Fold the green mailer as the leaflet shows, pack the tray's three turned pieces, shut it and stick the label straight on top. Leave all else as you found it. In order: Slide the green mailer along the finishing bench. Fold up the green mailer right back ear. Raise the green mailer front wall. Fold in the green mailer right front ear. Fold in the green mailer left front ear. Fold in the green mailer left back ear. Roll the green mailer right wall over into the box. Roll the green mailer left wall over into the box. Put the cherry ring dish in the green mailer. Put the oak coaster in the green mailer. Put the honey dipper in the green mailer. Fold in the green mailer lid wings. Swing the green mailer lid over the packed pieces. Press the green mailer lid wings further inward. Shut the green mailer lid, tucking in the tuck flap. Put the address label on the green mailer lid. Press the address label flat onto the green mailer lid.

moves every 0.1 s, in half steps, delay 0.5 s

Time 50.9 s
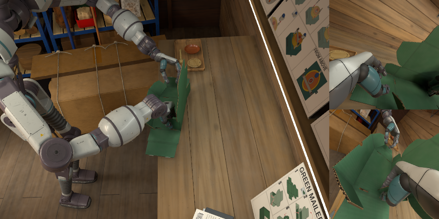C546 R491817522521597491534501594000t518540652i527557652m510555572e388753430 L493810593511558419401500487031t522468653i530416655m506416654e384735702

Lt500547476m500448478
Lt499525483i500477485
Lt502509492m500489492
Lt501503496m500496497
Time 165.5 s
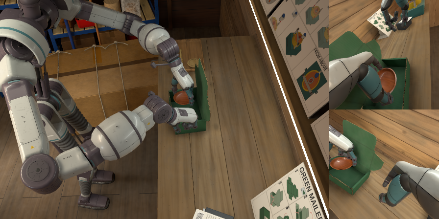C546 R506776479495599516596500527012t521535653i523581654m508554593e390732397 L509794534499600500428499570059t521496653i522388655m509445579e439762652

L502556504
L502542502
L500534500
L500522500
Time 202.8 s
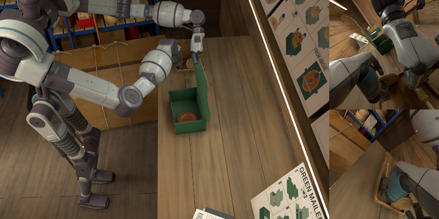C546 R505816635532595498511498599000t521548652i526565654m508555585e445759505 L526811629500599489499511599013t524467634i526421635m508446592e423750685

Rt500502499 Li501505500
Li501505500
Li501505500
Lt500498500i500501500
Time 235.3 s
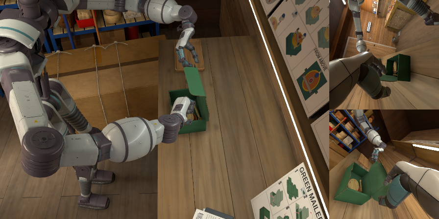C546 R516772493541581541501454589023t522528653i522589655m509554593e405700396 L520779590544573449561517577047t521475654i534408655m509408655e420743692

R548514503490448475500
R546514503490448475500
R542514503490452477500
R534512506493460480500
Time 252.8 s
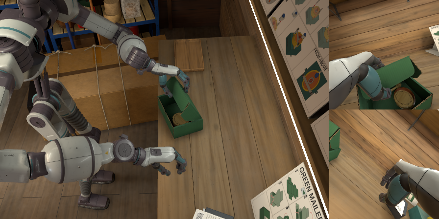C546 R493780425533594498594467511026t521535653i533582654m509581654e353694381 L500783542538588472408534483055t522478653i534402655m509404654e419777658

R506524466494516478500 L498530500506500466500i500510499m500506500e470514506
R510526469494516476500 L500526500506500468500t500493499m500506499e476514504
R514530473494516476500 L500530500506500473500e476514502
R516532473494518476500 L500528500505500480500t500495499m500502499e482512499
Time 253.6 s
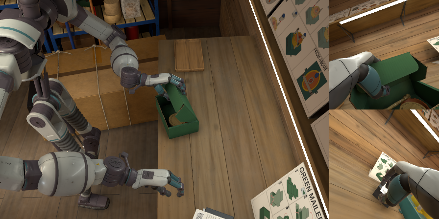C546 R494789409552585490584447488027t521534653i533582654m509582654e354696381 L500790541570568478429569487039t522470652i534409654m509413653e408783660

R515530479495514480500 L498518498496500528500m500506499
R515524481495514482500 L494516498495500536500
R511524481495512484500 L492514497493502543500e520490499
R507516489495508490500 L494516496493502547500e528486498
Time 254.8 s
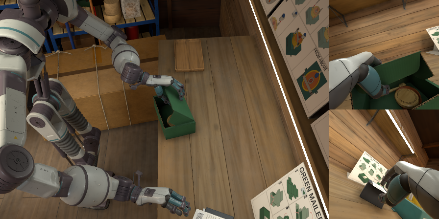C546 R502800397573562470557421476027t521534653i533582654m509582654e375706385 L496795541541587472409537482033t522465652i533412654m509411653e413781659

L494542496497502536500
L494544496498502528500t500497500i499511499
L492546495
R506496498
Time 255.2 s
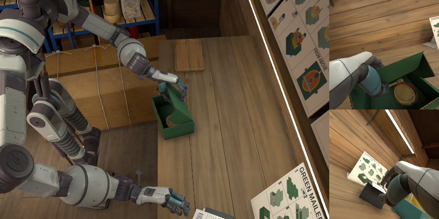C546 R501800397572562470557422476027t521534653i533582654m509582654e375706385 L497794541517593467402511481037t522463651i534407654m510404654e418778657

hold
hold
hold
hold
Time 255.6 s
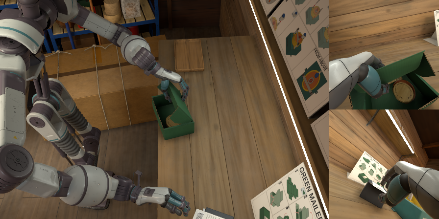C546 R501801397572562470558422476027t521534653i533582654m509582654e375707385 L497794541510593466402504481040t523463651i535404655m510401654e420777656

R510496497
R512496497
hold
hold
hold
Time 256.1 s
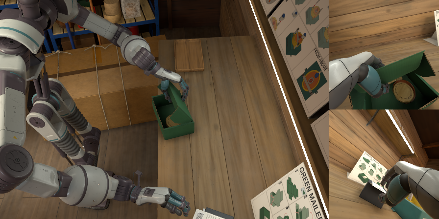C546 R501800397572562470557422476027t521534653i533582654m509582654e375706385 L497794541511593466402504480040t523463651i535404655m510401654e420778656

R481496521500494498500t500503500i500498500m500498500 L487542493t500498499i499507499m499509499
R459494547500488498500t500505500i500496500m500495500 L485538493t500499500i500501500m500502500
R441492568500484498500t500505500 L483532493t500501500i500500501m500500501
R435490577500480498500t500505500i500496500m500495500 L485526491i500502500m500502500
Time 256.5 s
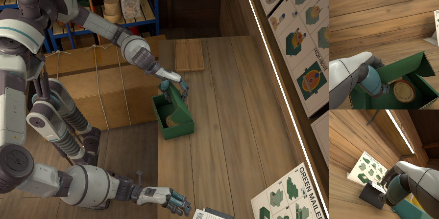C546 R502800397572562470557422476027t521534653i533582654m509582654e375706385 L497794541511593466402504480040t523463651i535404655m510401654e420778656

R434494585500480498500i500496500 L487520493t500501500i499504500m499504500
R438496589500480498500t500503499i500499500 L492512495t499503501i498502499m498502500
R447504596500478498500t501511497i500495499m499495498 Lt499497500i497504500m498504500
R455510600500476498500t499500500i500501500m499500500 Lt500490499i498508500m498508500
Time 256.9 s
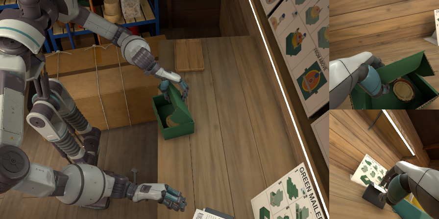C546 R495798405575561474558421480019t522538653i533579654m509578654e370706384 L495794541509594466402502480047t523464651i536398655m511395654e420778656

R463516603502476498500t500504499i500498499m500498499 Lt502481496i498511500m499512499
R469516604502476498500t499495501i500501500m501502501 Lt501486496i499511499
R470518606502476498500t500496501i500500501 Lt500495499
R472518606500478498500m500501501e533524510 Lt499505502i499505500m499504500
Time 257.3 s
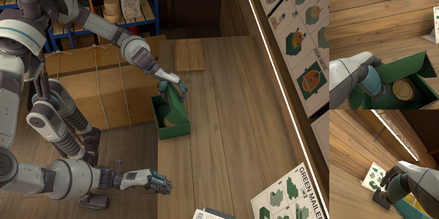C546 R483797423579560484559420489010t522544652i533575654m509574654e363705383 L494795540505594465402498482051t522467652i535398654m510395654e420778656

R472520606500478500500e537524511 Lt499509503i499502500m499502500
R471518604500478500500e539526513 Lt499508502i500501500m500501500
R471518604502478498500 Lt500506501i500501500m500501500
R471518604502478498500e527540514 Lt500504501i500501500m500500501
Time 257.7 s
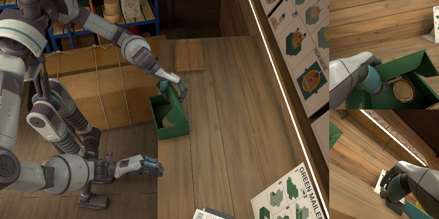C546 R475799447581558498558419499011t521543653i533575655m509574654e366708384 L494794540504594465402498482032t522454650i534403654m510400654e420778656

R473516604500478498500e523542514 Li499501500
R473516604500478500500e529538516 Lt499502500i499501500m499500500
R479518602500478498500e542538521 Li500501500
R487518595502482498500e548540525 Li500501500
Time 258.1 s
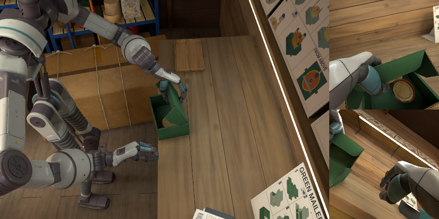C546 R470801466582557508557418506012t522542653i533575655m509574654e373713386 L494795540503594465402497482044t522464652i534401655m510399654e420777655

R495522593502486500500e552546530 Lt500498500i500502500m500502500
R501522590502490500500e557550536 L500512498t500493499i499503500m500504500
R508522588500492498500e557550540 L496498496502498498500t501485497i499507500m500507500
R514522579500494498500e553546542 L491486493503496490500t502478494i499511499m500511499
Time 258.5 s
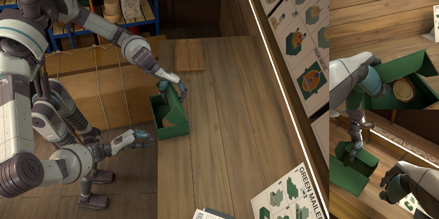C546 R464804490580555521553417515012t522542653i533575655m509574654e379722390 L493795540503594465402497482050t521469653i534400655m509397654e420778655

R520516559e543534535 L489472487503494484500t502484495i499510499
R525510538 L489464487505492480500t500494499m500505499
R532508524 L485464485505492480500t499504502i500504500m499502500
R536510519500498502500 L483466483505494480500t499508503i501503500m499502500
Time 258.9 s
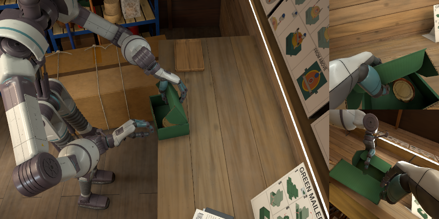C546 R464808506579555527552416518012t522542653i533575655m509574654e390731397 L493795540504594466402497481043t521464652i534401655m509398654e421778655

R529508512m501504502 L485468483505496482500t500507503i501503500m500503500e511504481
R519508507m501506503 L485470483505496484500t500505501m500504499e515502479
R510504503m501508504 L487472483505496484500i500504499e512502477
Rm501507503 L487472485505496486500t501502500i500503499m500504499e509500479
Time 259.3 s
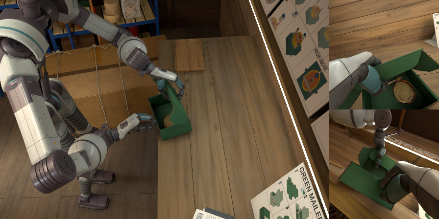C546 R468809515580553527550415518010t522542653i533574655m508571653e397737402 L492787538519593469404512476030t522453650i533404655m509402654e421779652

Rm501506502 L491482493503498492500i499502500m500502500e505498488
Rm500505501 Le504500496
Lt499500500
Rm500502500
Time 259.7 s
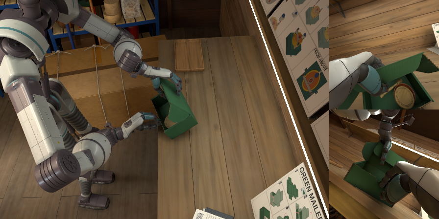C546 R472810516580554528551416518012t522542653i533574655m509573655e399738404 L490779535535590474408528473041t521463652i534404654m509401654e423779649

Rm500501500
Rm500499500 Lt500499500
R495496492 L502502500498500502500
R491486481m500499500 L510502503496502504500t500499500
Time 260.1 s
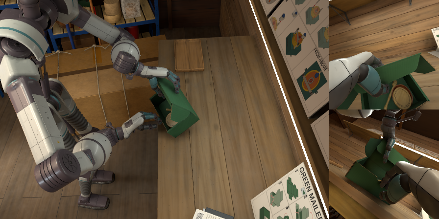C546 R472810516579554528551416518014t522542653i533574655m509578656e399737404 L489778535537590475409530473043t521465653i534403655m509401654e424779647

R488478471500502502500e478470478 L521504507497506510500i500501500
R492474469498504506500m500499500e478466476 L531506512495510514500
R498472470497508510500e480464475 L541508515491512519500
R504476470495512516500 L547514517490514523500
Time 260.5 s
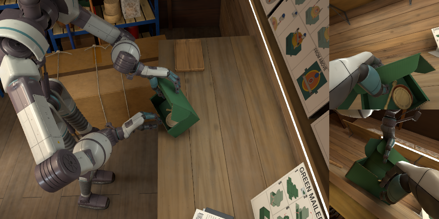C546 R472810516579554528551416518013t522541653i533574655m509576655e399737403 L490778535537590475409530472044t521466653i533404655m509401654e424779647

R512468471492516523500m500499499 L553512514490516525500
R520466468488522531500 L557514514490516525500e518470523
R524464470489526537500 L559516512490516527500e519472519
R528464472489528539500 L557516508490514527500e523474508
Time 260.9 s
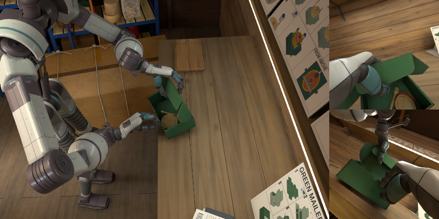C546 R470805510578557525555418518013t522541653i533574655m509575655e394731398 L495779536527591470405521477045t521467653i534403655m509402654e425777651

R534464477489524539500 L555520506490514525500e522480500
R545464481491518541500 L550520502492512523500e524482496
R557462484493512545500 L546522501492512523500
R567460489497508546500e549428509 L542518499493510521500
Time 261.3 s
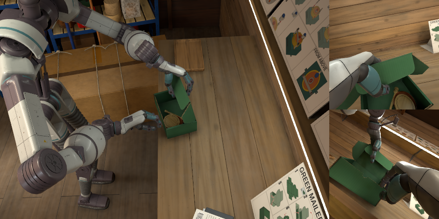C546 R474798502565575509574434513012t522541653i533574655m509574654e392723395 L506783539504592461401500488045t521468653i534402655m509402654e428772655

R574462495501504548500e553426514 L534520500495510518500
R576464500503500546500e556428520 L528516498497508514500
R572466503505498544500e556436524 L520516499499504510500
R568468503505498538500e554442526 L514512499498502506500
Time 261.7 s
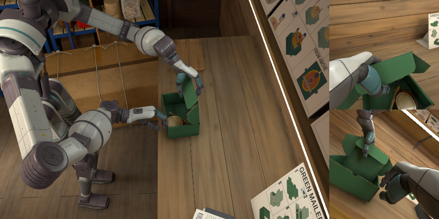C546 R481793498545589498589455507012t522541653i533574655m509574654e399713395 L514786539488590457401485496045t520468653i534403655m509402654e433768654

R548476503504500528500 L508510499
R524486502503500514500
Lt500499500
Rm500501501 L496502498
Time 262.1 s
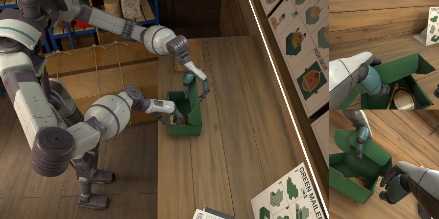C546 R495786498516599499598484507012t522541653i533574655m509574654e409699399 L519789539476587456403475502044t521467653i534404655m509402654e437765651

hold
R502502500
hold
Rm500501500
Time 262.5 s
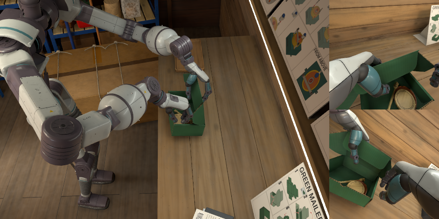C546 R501783498504600501600496507012t522541653i533574655m509574654e414694401 L521790539475586456404474502044t521467653i534403655m509401654e437766650

Re496516498
Re490536497
Re486548495
Rm500502500e486548497
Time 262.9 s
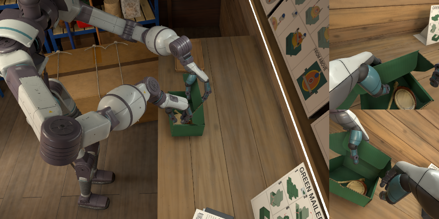C546 R501783498504600501600496507012t522541653i533574655m509574655e414694401 L521790539475586456404474502044t521467653i534403655m509401654e437766650

Re486548497
Re486548499
Re486548501
Re486548501
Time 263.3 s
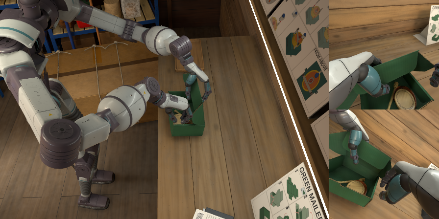C546 R501783498504600501600496507012t522541653i533574655m509574654e413700401 L520790539476586456404474502044t521467653i534403655m509401654e437766650

R500502500m501501501e486548503
Re486548503
Re486546505
Re488548507
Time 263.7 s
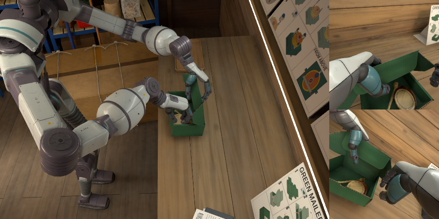C546 R501783498504600501600496507013t522541653i533574655m509575654e410709400 L520790539476586456403474502044t521467653i534403655m509401654e437766650

Re487548509
Re487550511
Re487548513
Rm499500500e489550513
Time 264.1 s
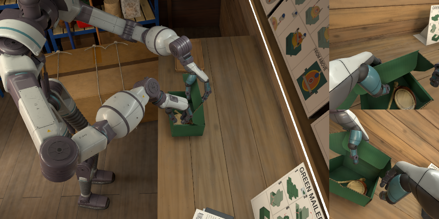C546 R501783498504600501600496507013t522541653i533574655m509575655e406719400 L520790539476586456404474502045t521467653i534403655m509401654e437766650

Re487552515
Re487554517
Re487552519
Re487552521
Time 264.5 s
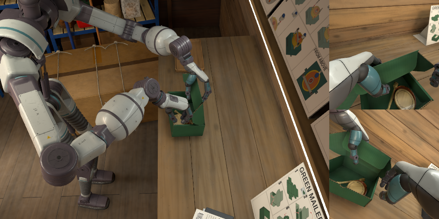C546 R501783498504600501600496507013t522541653i533574655m510575655e404728402 L520790539476586456404474502045t521467653i534403655m509401654e437766650

Rm501500499e488554523
Re488556527
Re490546523
hold
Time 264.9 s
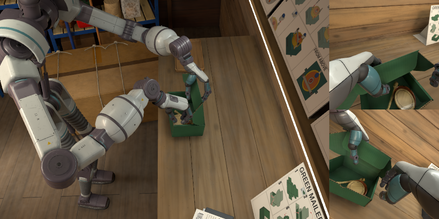C546 R501783498504600501600496507013t522541653i533574655m509575655e401739405 L520790539475586456404474502044t521467653i534403655m509401654e437766650

R500502500
Rm500501501
hold
hold
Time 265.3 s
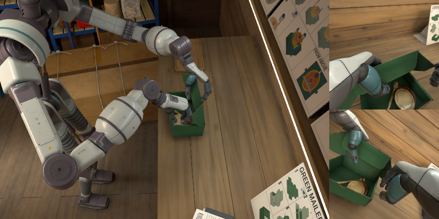C546 R501783498504600501600496507012t522541653i533574655m509574654e398749409 L520790539475586456404474502045t521467653i534403655m509401654e437766650

R494502506492484503500t500502500i500497500m500498500
R487502511486468503500t500505500i500494500m500495500
R479502514482456501500m500495500
R477504514480450501500t500505500i500494500m500495500
R475504516478448502500t500504500i500495500m500494500 L496498498502502498500
R477504518478448502500t500504500 L490498499502502494500
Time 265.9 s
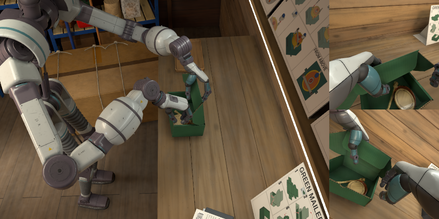C546 R501783498504600500600496507013t522541653i533574655m509575655e398749409 L520790539475586456404474502045t521467653i534403655m509401654e437766650

R479506520478448502500t500503499i500497499m500498499 L484498499501500490500
R485506521480446499500t501513496i499493497m499494497 L482500499501500488500
R490506523482446495500t502524490i497487495m498489494 L482502499501500490500
R493506521483448489500t503527488i496487494m498487493 L484508499501500492500
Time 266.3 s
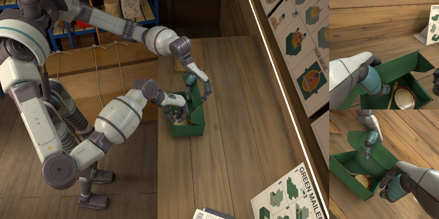C546 R496784501506599486591501542000t522548653i534567655m509567655e399745407 L520790538476587456403474503045t521467653i534403655m509401654e437766650

R496508522483448487500t502519492i497490496m499492496 L490510499
R500510524483448487500t502511496i499494497m501496498 L494512498500500498500
R504510526485448487500t501503499i501498499m501500500e512484499
R506512524485448485500t500498500i501500500m500502501 L500508500
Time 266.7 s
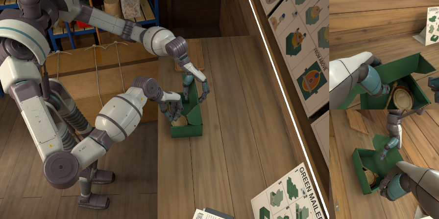C546 R493785504513596476573507568000t522552652i534563654m509564654e401741407 L518790538482588457402481503045t521467653i534403655m509401655e434767653

R504510524485448485500
R504512524483448487500
R504510522483448487500
R507512520485448487500
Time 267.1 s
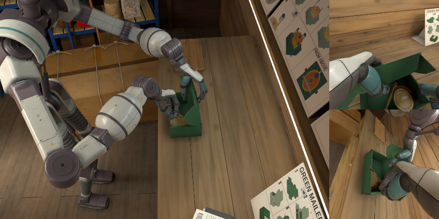C546 R493787509533590473540512591000t522553652i534564654m509563653e403739407 L516792538485589457401485502045t521467653i534403655m509401654e432769653

R517526519487456489500
R529538518491468493500t500501500i499499500
R537552513496484496500
R539558507498494498500t500502500m501499500
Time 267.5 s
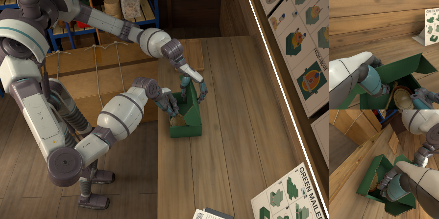C546 R495788514552583478507521597000t521551652i534564654m508564654e406737407 L516792538485589457401485502045t521467653i534403655m509401654e432768653

R534560504
R530552502
R520532501
R508514501
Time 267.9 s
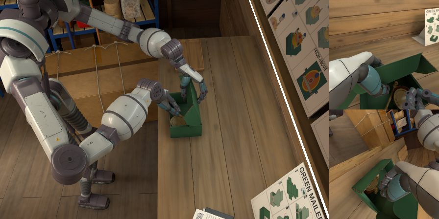C546 R500795518561578486486528595000t521551652i534564655m508564654e410738410 L516792538485589457401485502045t521467653i534403655m509401654e432768653

hold
hold
hold
hold
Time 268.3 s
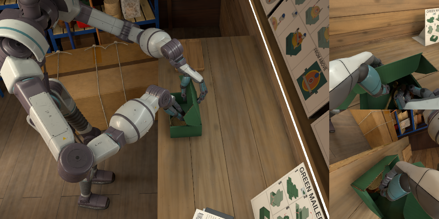C546 R506805519561578486485528595000t521551653i534564655m509564654e412742414 L516792538485589457401485502045t521467653i534403655m509401654e432768653

hold
R496502500
R494502502
hold
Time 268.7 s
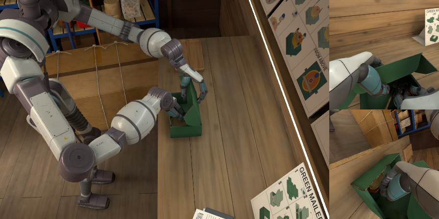C546 R506805519561578486486528595000t521551653i534564655m509564654e412742414 L516792538485589457401485502045t521467653i534403655m509401654e432768653

hold
hold
R511506507506502496500
R517512513509506491500
R517516515509506489500
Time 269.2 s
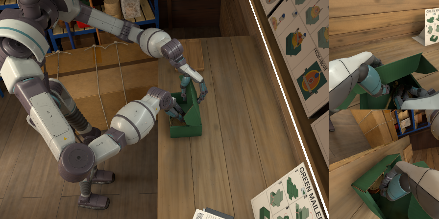C546 R505806519561578486486528595000t521551653i534564655m509564654e411743414 L516792538485589457401485502045t521467653i534403655m509401654e432768653

R517516511507504491500
R512520505
R510522501
R504514502
hold
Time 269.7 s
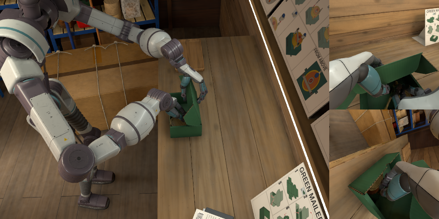C546 R508808522565575488490524597000t521551653i534564655m509564654e410745415 L516792538485589457401485502045t521467653i534403655m509401654e432768653

R500502500
hold
hold
hold
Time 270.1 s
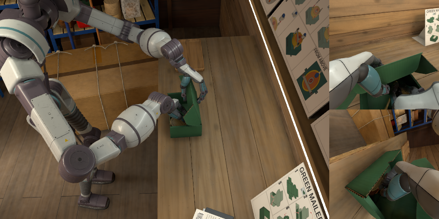C546 R510811522565575489491523597000t521551653i534564655m509564654e410748417 L516792538485589457401485502045t521467653i534403655m509401654e432768653

hold
R500504498
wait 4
R502504500
hold
R506504500
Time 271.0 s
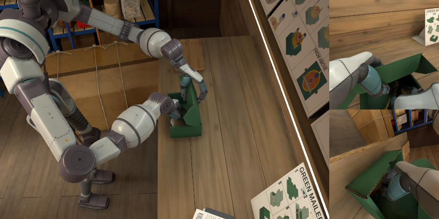C546 R510811522565575489491522597000t521551653i533563655m509564654e410748417 L516792538485589457401485502045t521467653i534403655m509401654e432768653

R508502499
R512502501
R512502501
R514502501
R512502501
R512502501
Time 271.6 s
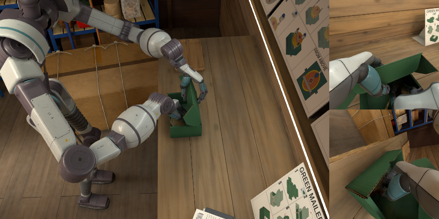C546 R511812522565575489491523597000t521551653i533563655m509564654e411748417 L516792538485589457401485502045t521467653i534403655m509401654e432769653

R510504501
R510504499
R508504499
hold
